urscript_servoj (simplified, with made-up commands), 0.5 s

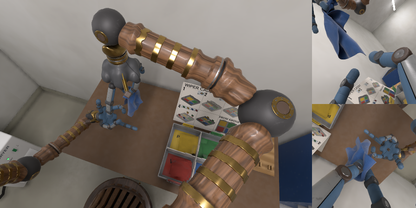R joints 32 93 -77 117 99 -100 5, 558 -43 544, 0 0 -100, 17 98 0, 0, tips 0 -11 183, 116 0 177, -2 8 183, -116 0 177. L joints 66 15 -83 70 142 -90 -22, 545 30 281, 0 -82 57, -100 0 1, 34, tips 0 27 179, 146 0 157, 0 -27 179, -146 0 157. Torso joints 590. Base. Camera 257 -259 1090, 45 15 -88, 31 -95 0
right: servoj([0.5625, 1.6291, -1.3504, 2.0333, 1.7212, -1.7410, 0.0929])
right: rq_move(255)
right: set_thumb([0.000, -0.011, 0.183])
right: set_index([0.116, 0.000, 0.177])
right: set_middle([-0.002, 0.008, 0.183])
right: set_ring([-0.116, 0.000, 0.177])
left: servoj([1.1460, 0.2579, -1.4532, 1.2170, 2.4850, -1.5790, -0.3766])
left: rq_move(211)
left: set_thumb([0.000, 0.027, 0.179])
left: set_index([0.146, 0.000, 0.157])
left: set_middle([0.000, -0.027, 0.179])
left: set_ring([-0.146, 0.000, 0.157])
set_torso([0.590])
set_base([0.000, 0.000, 0.0000])

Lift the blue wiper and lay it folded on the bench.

right: servoj([0.5609, 1.6284, -1.3516, 2.0342, 1.7198, -1.7402, 0.0951])
right: set_thumb([0.000, 0.028, 0.156])
right: set_middle([0.000, -0.042, 0.144])
right: set_ring([-0.116, 0.000, 0.176])
left: servoj([1.1527, 0.2565, -1.4554, 1.2185, 2.4824, -1.5814, -0.3737])
left: set_index([0.145, 0.000, 0.157])
left: set_ring([-0.146, 0.000, 0.158])
